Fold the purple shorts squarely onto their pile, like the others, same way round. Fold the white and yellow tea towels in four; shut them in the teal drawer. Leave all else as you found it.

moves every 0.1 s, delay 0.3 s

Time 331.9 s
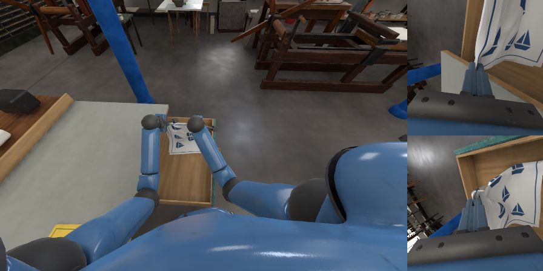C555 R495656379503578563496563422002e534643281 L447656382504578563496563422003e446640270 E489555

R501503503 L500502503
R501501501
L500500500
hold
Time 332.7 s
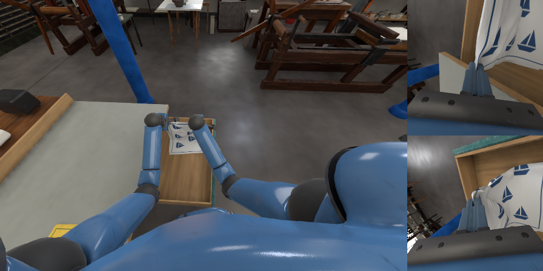C555 R496660383503579562496562421002e533642283 L447660386503579562496562421003e446639274 E489555

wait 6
R500500500 L499500500
R500501501499500500500 L499501501499500500500
R500502504 L500503504
R500504506499500500500 L501504506499500500500
R500506508499500500500 L501506507498499500500
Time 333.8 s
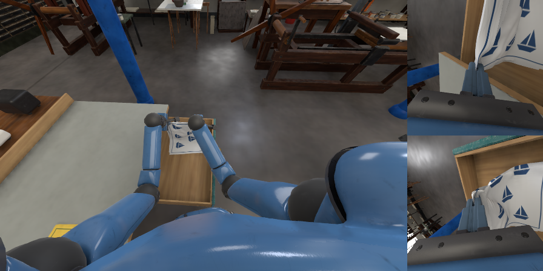C555 R495660383503579562496562421002e533642283 L447660386503579562496562421003e446639274 E489555

R501507509498500500500 L501508508
R501508509498499500500 L501509509498500500500
R501508509498499500500 L500508509498500500500
R501507509 L500508509
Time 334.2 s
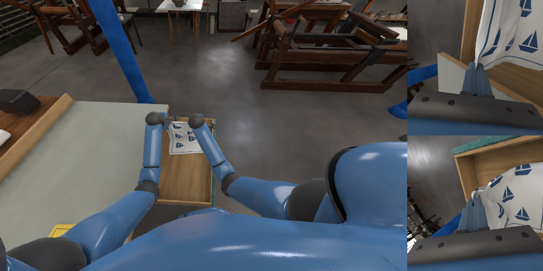C555 R496662386503580560496560420002e533641285 L447662388503580560496560420003e446637276 E489555

R501508509499500500500 L501509509498499500500
R501508508498500500500 L501509508
R501508508 L501509507498500500500
R501508508498499500500 L501510507498500500500
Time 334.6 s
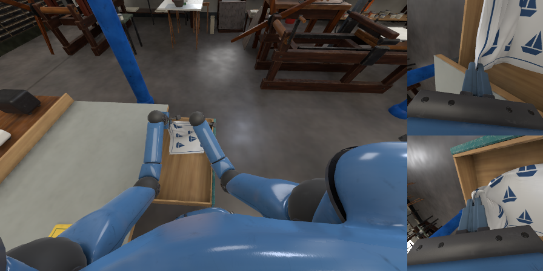C555 R496665390502581558497558419002e532639289 L447666392503581558497558419003e446635280 E489555

R501509508498499500500 L502510508498499500500
R502510509498500500500 L502510509498499500500
R502510510498500500500 L502511509498499500500
R502510509498499500500 L501511507498499500500
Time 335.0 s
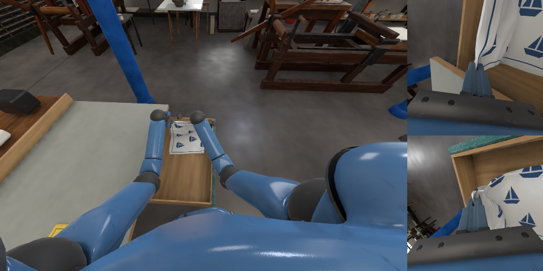C555 R496669393502583556497556417002e532638292 L448670396502583556497556417003e447632284 E489555

R502510508498499500500 L501510505498500500500
R501509506498499500500 L501508502498500500500
R501508502498499500500 L501507498498499500500
R501506497 L501505492
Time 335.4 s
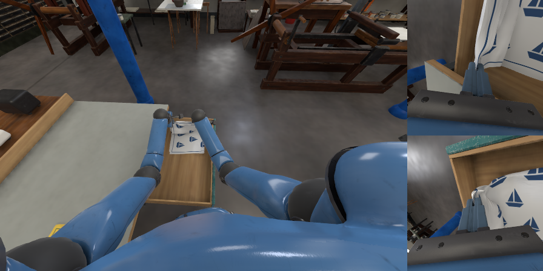C555 R497674398502585553498553415002e531635296 L448676400501585553499553415003e447628289 E489555

R501505492499499500500 L502504487499499500500
R501505488 L502504485499499500500
R501504486499499500500 L502503486499499500500
R502504485 L501504486
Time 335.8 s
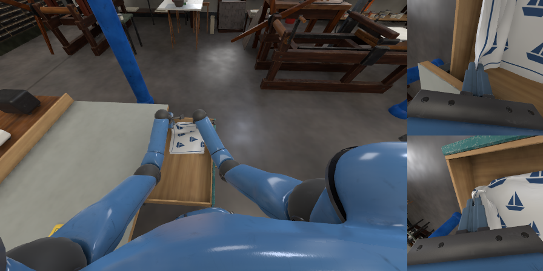C556 R498678399501586551499551414002e531634297 L449679399501586551499551414003e448628289 E489555

R502504487499500499500 L501503487499499500500
R501504488499500499500 L501504487
R500504487499500499500 L500503487
R501504487499500499500 L500503487
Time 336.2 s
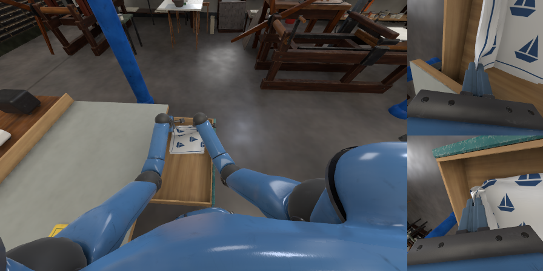C555 R498680395500587550500550413002e533637293 L450680394500587550500550413003e448632284 E489555

R501503488499500499500 L500504487499499500500
R500504488499500499500 L501504488
R500505488 L501505488
R500506488500500499500 L500505489499500500500
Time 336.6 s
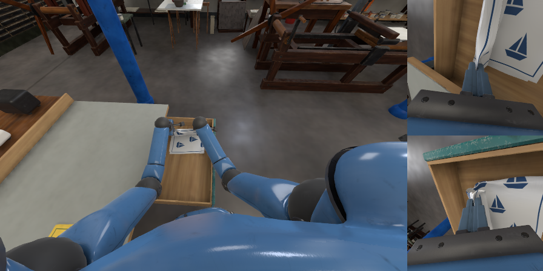C555 R498682389502587549501549413002e534640289 L450682388500587549501549413003e448636278 E489555

R500506489499500499500 L500506489
R500506490499500499500 L500506489
R501508489 L500508489
R501509489500500499500 L500509490499499500500
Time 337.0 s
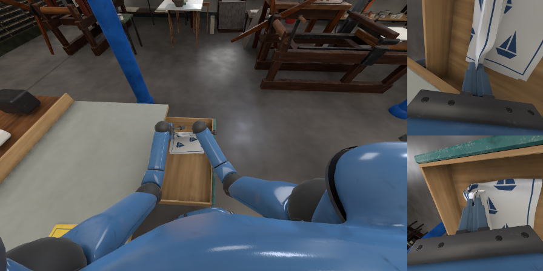C555 R499684383503588548501548412002e535642284 L450684382499588548502548412003e448639274 E489555

R500508490499500498500 L501509490
R500509491 L501509490
R500509492 L500509491
R500509492500501499500 L500509491
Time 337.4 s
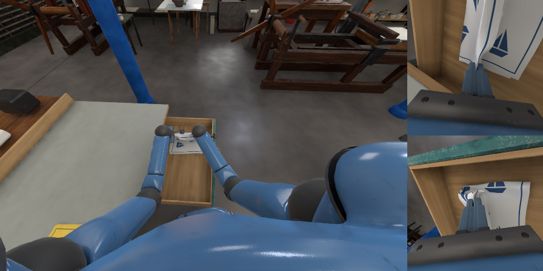C555 R499688378504588548502547412002e536643281 L450688377499588547502547412003e448641270 E489555

R500509492 L500509492
R500510492 L500510493
R500511493 L500511493
R500509495500500499500 L500509494
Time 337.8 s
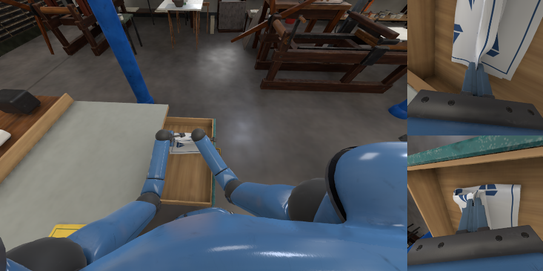C555 R499691375506588547502547412002e536644279 L450692373499588547503547412003e448643266 E489555

R501507496 L500507496
R501505497 L500505497
R500503498 L500503498
hold
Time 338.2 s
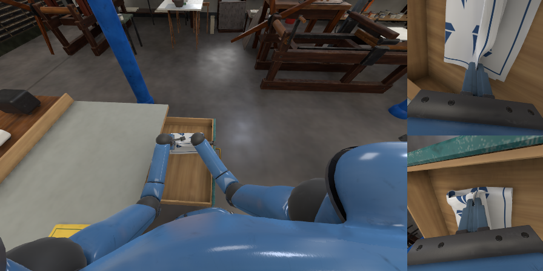C555 R499696372507588547502547412002e537645276 L450696370499588547503547412003e448644263 E489555

hold
hold
R500500500
R500501499 L500501499
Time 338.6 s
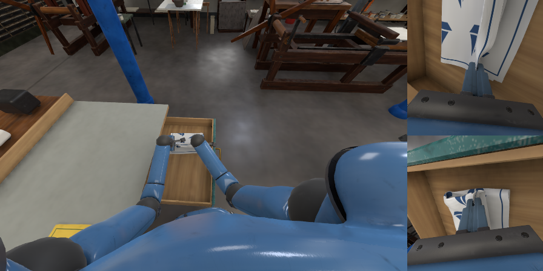C555 R499698371507588547503547412002e537645276 L450698369499588547503547412003e448644262 E489555

R500503499 L500503499
R500504499501501500500 L500504499
R500505499 L500505498501500500500
R500506498501500500500 L500505497
R500505497502500500500 L500504497501500500500
R500504497502500500510 L500503498502500500510
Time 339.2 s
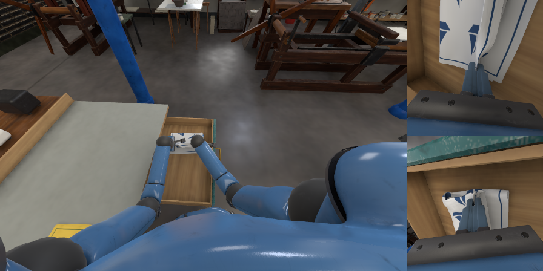C555 R499699370508588547502547412002e538645275 L450699369499588547503547412003e448644262 E489555

R500502497501500500505 L500502497502500501504
R500501497501500500513 L500501497501500501513
R500499497 L500500497500500500500
R500498496500500500522 L500498496500500500514
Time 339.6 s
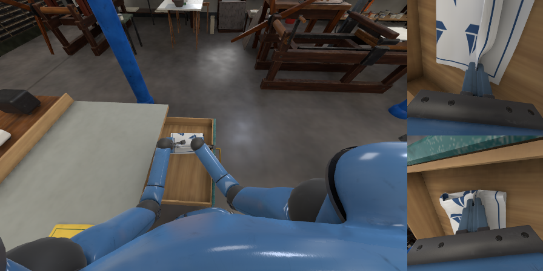C555 R499702369508587549502549413002e538646274 L450701368499587549503549413003e448645260 E489555

R500497496 L500497496
R500497496500500500520 L500497496500500500517
R500497495 L500497495
R499497495500500500511 L500497495500500500511
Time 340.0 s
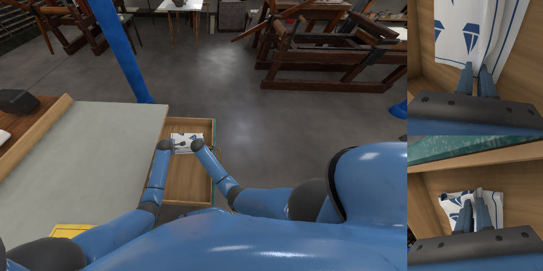C555 R499702368508586550502550413011e539646272 L450702367499587549502550413015e448646258 E489555

R499497496 L500497496
R500498497 L500497497
R500498497 L500498498
R500498498 L500498498
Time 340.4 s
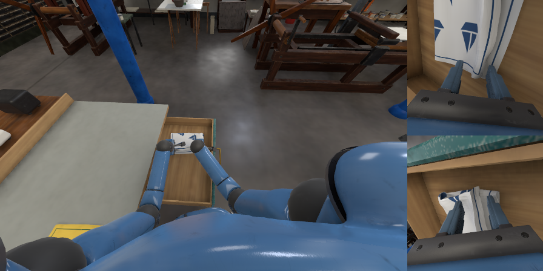C555 R499700366508586550502550413050e540647271 L450700365498587550502550413050e448646256 E489555

R500498498 L500498498
R500498498 L500498498
R500497498 L500498497
R500496497 L500497496
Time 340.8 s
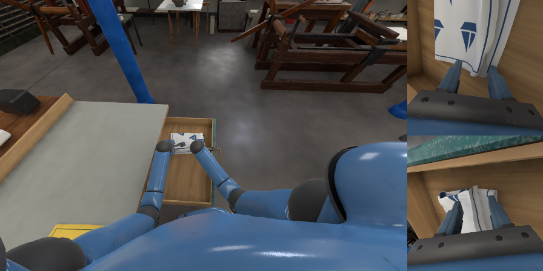C555 R499699365508586550502550413049e540647270 L450699363498587550502550413050e448646254 E489555

R499495496 L499495496
R499494496500499501500 L499493496
R500493495 L500492496
R500491494 L500491495
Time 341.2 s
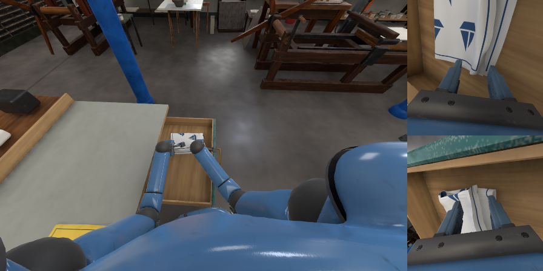C555 R499698364508586550502550413049e540647269 L450698362498587550502550413050e448647253 E489555

R499489494 L499489494
R499488494 L499489493
R499487493 L499488493
R499487493 L499487493
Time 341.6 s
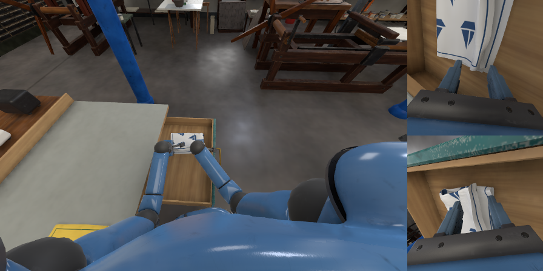C555 R498695361507586550502550413049e541648267 L450695360498587550502550413050e448647251 E489555

R499489494500500501500 L499488494
R500491495 L500490494
R500493496 L500493496
R500496498 L500496498
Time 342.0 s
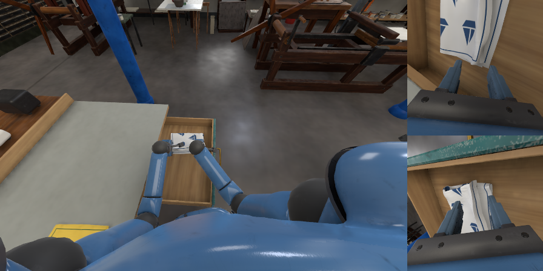C555 R498689359507586550502550413049e542648266 L449689357498587550502550413050e448648249 E489555

R500498499
hold
hold
hold
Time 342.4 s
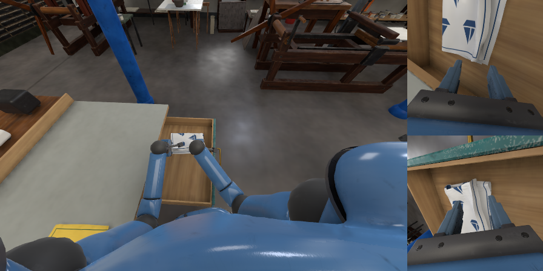C555 R498687357506586550502550413049e543648265 L449686355498587550502550413050e447648247 E489555

R500500501 L500500501
R499500502499500500494 L500500502499500500494
R499501504498500500500 L500501504498500500500
R500502506497500500487 L499502506497500500486
R500503508496500500500 L499503507496500500500
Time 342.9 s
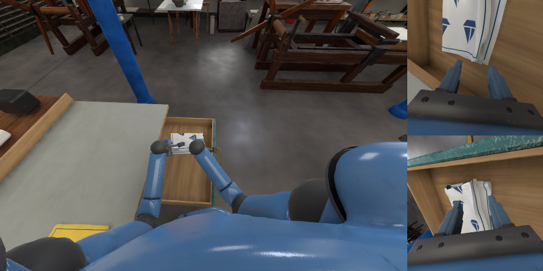C555 R498686357506586550502550413049e543648265 L449686356498587549502550413050e447648248 E489555

R500503509496500500481 L500502509496500499491
R500504509496500500500 L500503509496500499500
R499503508496500500493 L500504509496500500493
R499504508496500500500 L500504508496500500500
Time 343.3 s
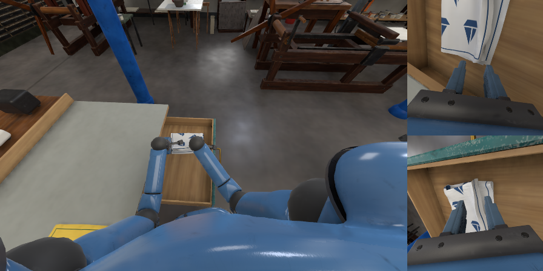C555 R497687360506589546502546411030e541647268 L449687358499589545502545411030e448647252 E489555

R500505507495500500492 L500504507496500500492
R500505506495500500500 L499505506496500500500
R499504507496500500495 L499505505495500500495
R499505506496500499500 L500504505495500500500
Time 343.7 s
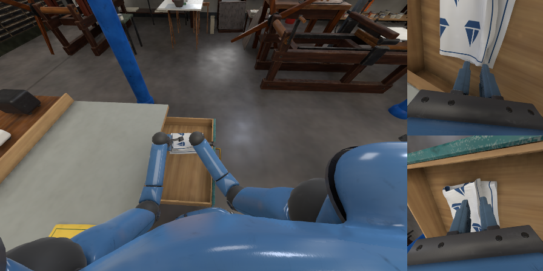C555 R497689364506592540502540408015e538646274 L449689362499592540503540408015e448645259 E489555

R499505505496500500500 L500505504496501500500
R500505504496500500500 L500506503496501500500
R500505504496500501500 L500506503496500500500
R499506503496500501500 L500506503496500500500
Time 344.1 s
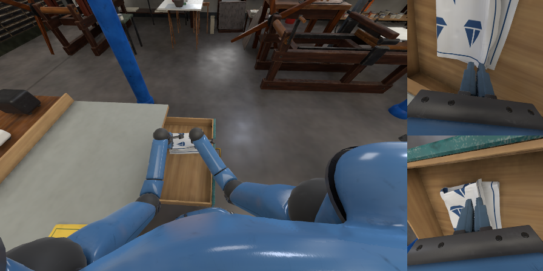C555 R497692367507594533502533406007e536644279 L449692365499594533502533406007e448643265 E489555

R499507503496500501503 L500506503497500500503
R499507503496499501503 L500507502497500500503
R499507503497499501503 L500508501496500500503
R499507502497500501503 L500507501496500500503
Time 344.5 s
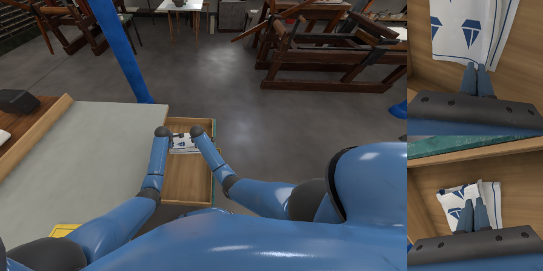C555 R497695368505596527502527404007e534642283 L449694366499596527502527404007e448641270 E489555

R500507501496500501497 L500506500497500500497
R500507500497500501500 L500506500498500500500
R500506500499500501500 L500506500
R500506499499500502500 L500506499499500500500
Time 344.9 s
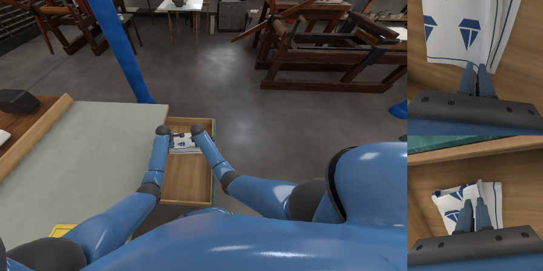C555 R496698369504598522502522402010e533640286 L449698367499598521502521402010e448639274 E489555

R500505499 L500506499498500500500
R500506499499499501500 L500506499
R500506498499499501500 L500505499499500500500
R500504498499500501500 L500505499
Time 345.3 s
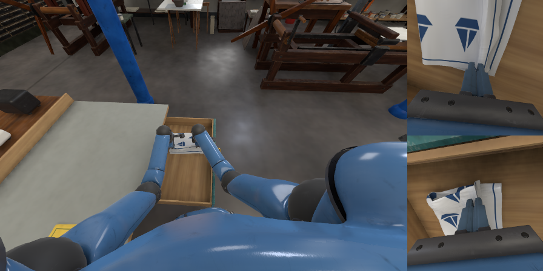C555 R496701369502598519502519402004e533640288 L449701367499598519502519402005e448638275 E489555

R500503498 L500503499
R500502499 L500502499499500500500
hold
L500500500500500500497
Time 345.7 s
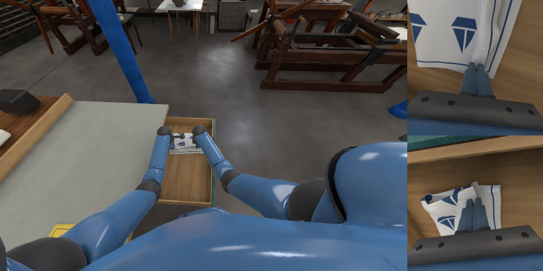C555 R496703369500598518502518402004e534640288 L449703366499598518502518402005e448637276 E489555

R500500500499500501500
hold
R500500500500500500500 L500500500500500500509
hold
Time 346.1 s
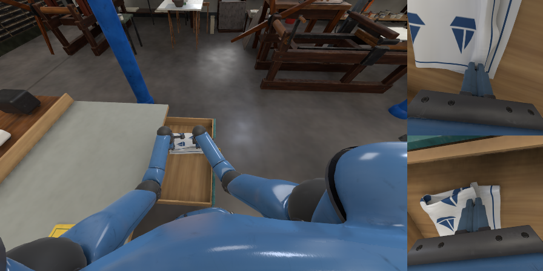C555 R496704368500598518502518402004e534640288 L449704366499599517502517401005e448637277 E489555

hold
hold
hold
hold
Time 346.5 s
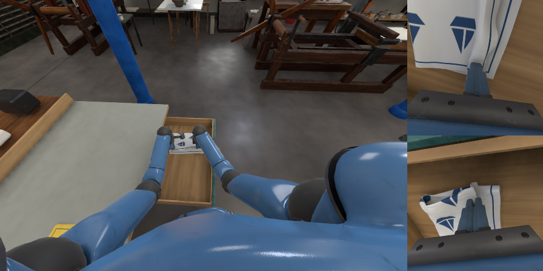C555 R496704368500599517502517401004e534640288 L449704366499599517502517401000e448637277 E489555

R501501500 L500501500
hold
R500502500 L500501500
L500502500
R500501501
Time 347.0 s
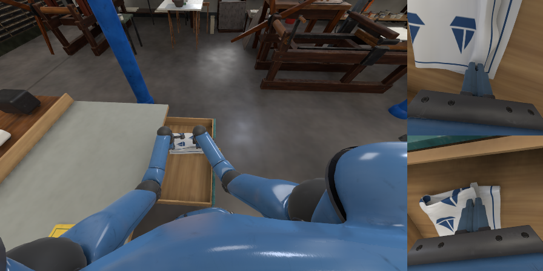C555 R496704369500599517502517402004e534640288 L449704366499599517502517401004e448637277 E489555

R500502501 L500501500
L500502500
hold
hold
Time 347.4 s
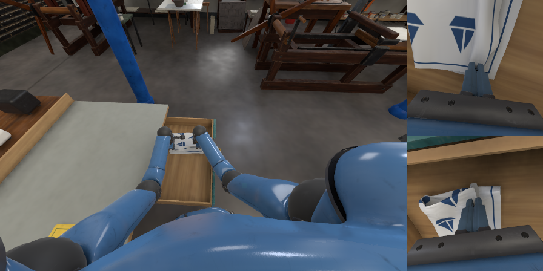C555 R496705369500599517502517402004e534640288 L448705366499599517502517401004e448637277 E489555

R500502500
hold
L500501500
L500502501
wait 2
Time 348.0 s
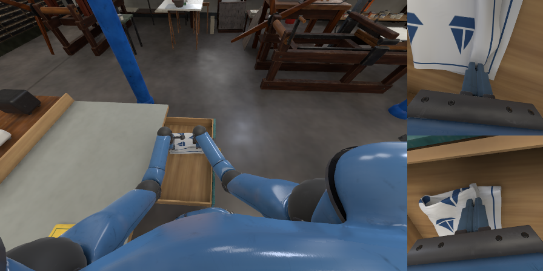C555 R496705369499598517502517402004e533640288 L448705366499599517502517402004e448637277 E489555

hold
hold
L500502500
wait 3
R500501500
R500500500
R500499501
R501498502 L500502499
R501497502 L500502498
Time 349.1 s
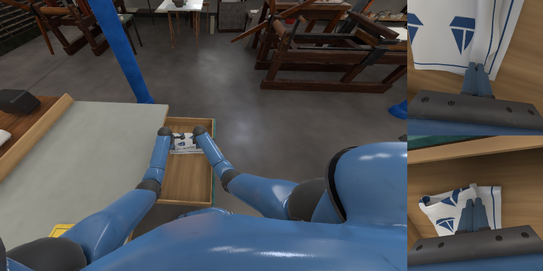C555 R496705369499598517502517402004e533640289 L449705367500598517502517402004e448637278 E489555

R500496502
R499496502 L499501498
R500497502
R500497501 L500500499
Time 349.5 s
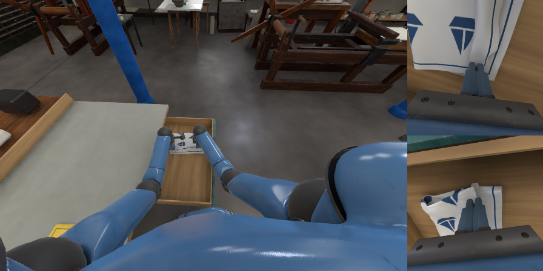C555 R496704369500599517502517401004e533640289 L449705366500598517502517402004e448637277 E489555

R500496500 L500500499
R500496500 L500499498
R500497500 L500499498
R500497500 L500500498
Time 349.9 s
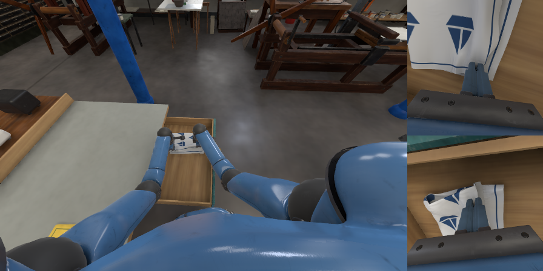C555 R496703370500599517502517402004e533639289 L448706366500599517502517401004e448637276 E489555

R500497499 L500500497
R500497499 L500500496
R500497500 L500500496
R500497500 L500500497
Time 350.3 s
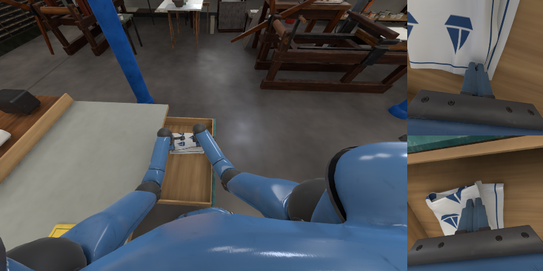C555 R496701370500599517502517401004e533639289 L448706365500599517502517401004e448638276 E489555

R500497499 L500499497
R500498499 L500499496
R500498499 L500500496
R500497500 L500500496
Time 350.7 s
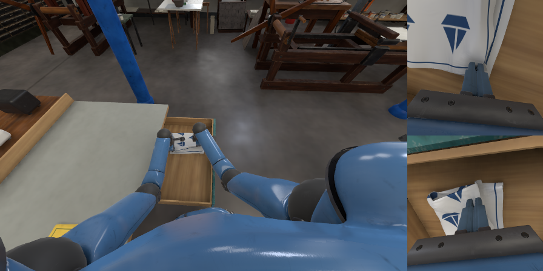C555 R496700370500599517502517402004e533639289 L448706364499599517502517401004e448639274 E489555

R500497500 L500500497
L500500497
R500499499 L500500497
R500498499
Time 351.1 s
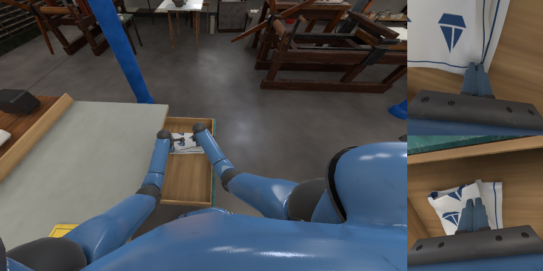C555 R496699370500599517502517401004e533639289 L448706362499599517502517401004e448639272 E489555

L500499498
hold
R500499499 L500498499
L500498499
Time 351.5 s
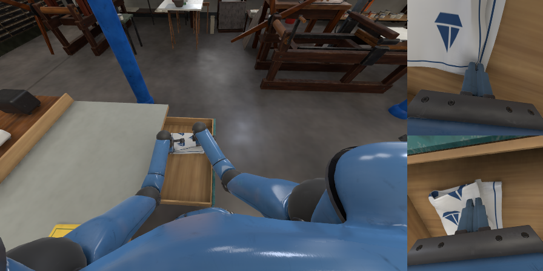C555 R496698370500599517502517402004e533639289 L448706361499599517502517401004e448640271 E489555

L500497498
R500499499 L500496498
R500499498 L500495498
L500494499
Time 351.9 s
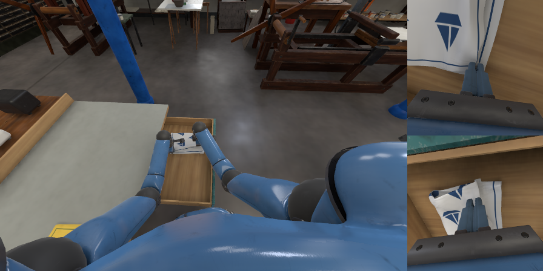C555 R496698370500599517502517402004e533640289 L448705360499599517502517402004e448640271 E489555

L500493499
R500499499 L500493499
L500495500
L500496500
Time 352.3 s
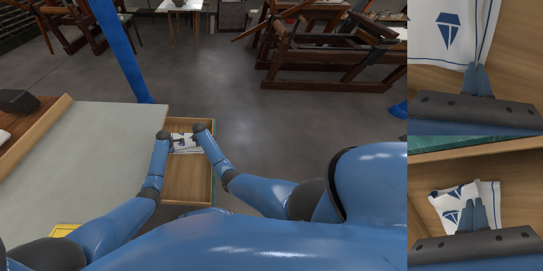C555 R496698369500599517502517401004e534640288 L448703360499599517502517402004e448641270 E489555

L500496500
hold
hold
hold
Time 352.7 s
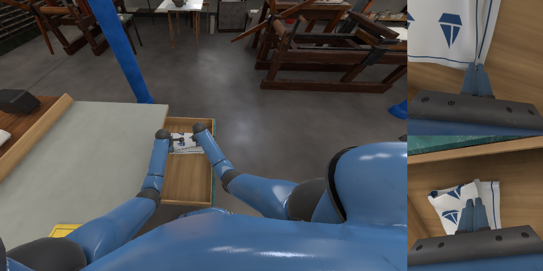C555 R496698369500599517502517401004e534640288 L448701360499599517502517401004e447641270 E489555

hold
R500500499501500500504
hold
R501500500501500500507
R501500501501500500500
R501500501502500500504
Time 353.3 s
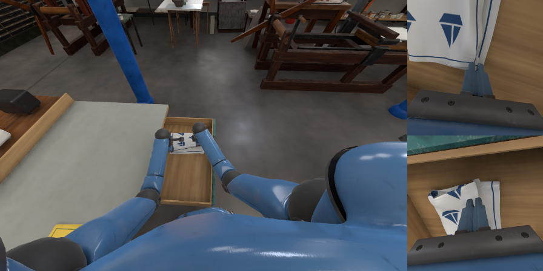C555 R496698369500598517502517402004e534640288 L448700359499599517502517401004e448641269 E489555

R501500500502500500500
R500500500502500500504
R500500500502500500500
R500501501502500500505
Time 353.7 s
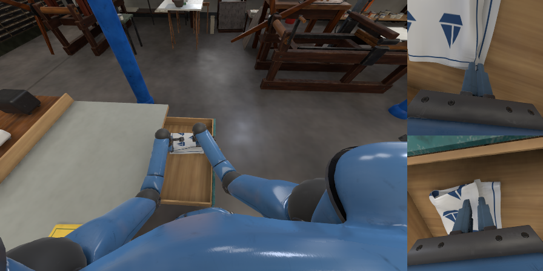C555 R496698369500598520502520402015e534641287 L448700359499599517502517401004e448641269 E489555

R501501501502500500500
R501501501502500500504
R500500501502500500500
R500501500502500500504
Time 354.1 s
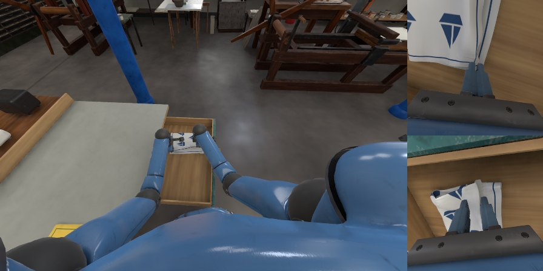C555 R497698369500597523502523403024e535641285 L448700360499599517502517401004e448641270 E489555

R501501500502500500500
R501501500502500500504
R500501501502500500500
R500502501502500500500
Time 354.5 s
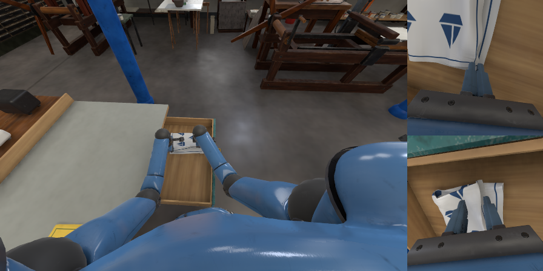C555 R497698370500597525502525403032e535642284 L448700359499599517502517401004e447641269 E489555

R500502500502500500500
R500502500
R500503501
R500504502501500500500
